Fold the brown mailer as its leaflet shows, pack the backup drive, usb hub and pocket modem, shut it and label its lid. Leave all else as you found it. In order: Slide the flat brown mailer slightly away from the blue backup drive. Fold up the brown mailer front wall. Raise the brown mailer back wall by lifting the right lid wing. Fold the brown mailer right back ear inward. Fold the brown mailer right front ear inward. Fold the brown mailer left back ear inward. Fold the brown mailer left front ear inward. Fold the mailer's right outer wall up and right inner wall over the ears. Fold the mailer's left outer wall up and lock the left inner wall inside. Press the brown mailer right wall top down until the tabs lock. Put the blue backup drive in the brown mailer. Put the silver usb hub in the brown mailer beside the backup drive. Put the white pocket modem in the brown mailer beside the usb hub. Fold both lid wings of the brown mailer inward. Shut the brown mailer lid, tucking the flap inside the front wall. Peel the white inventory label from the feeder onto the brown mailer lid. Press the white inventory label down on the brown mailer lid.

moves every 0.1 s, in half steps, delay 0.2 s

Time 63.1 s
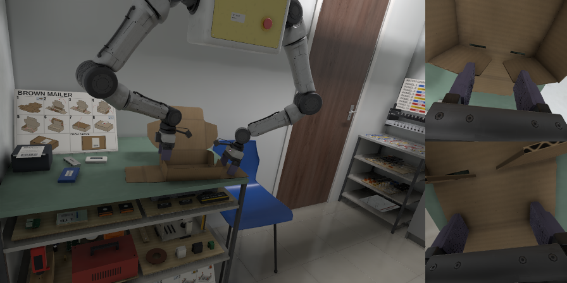C518 R533627530471595490467500594094e613535534 L462610506493600499534501406054e413529453

L499512502500500500489
L497512500
L497510500500500500491
L497512500
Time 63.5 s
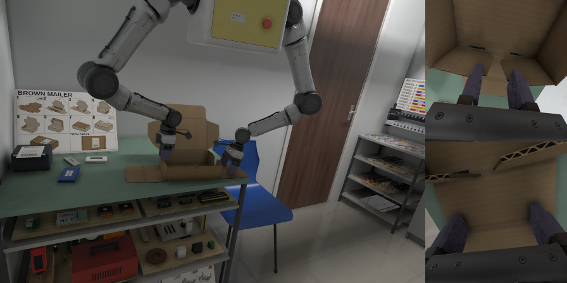C518 R533627530471595490467500594094e613535534 L462612506493600498534501406033e414530453

L497510500498500499492
L497510500
L499508502500500500497
L499512502
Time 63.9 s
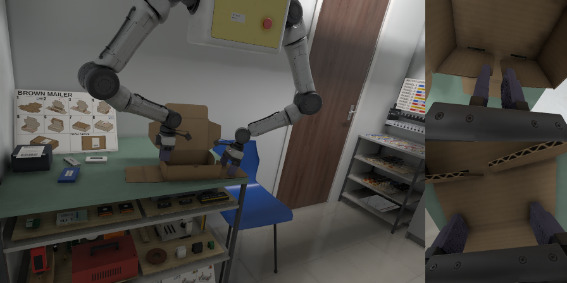C518 R533627530471595490467500594094e613535534 L462613506494600498534500406016e414530454

L499512502
L497512500
hold
hold
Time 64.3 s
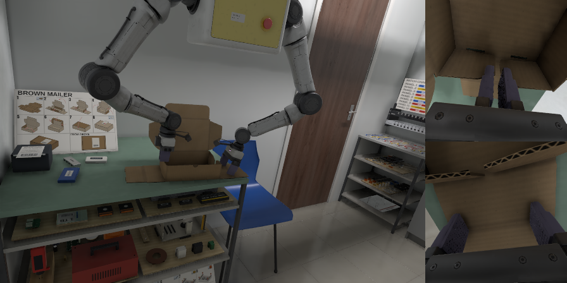C518 R533627530471595490467500594094e612535534 L462614506493600498534500406011e415530454

R502504501
R503482502500504500497
R514452505496516499500
R526430509488530499490
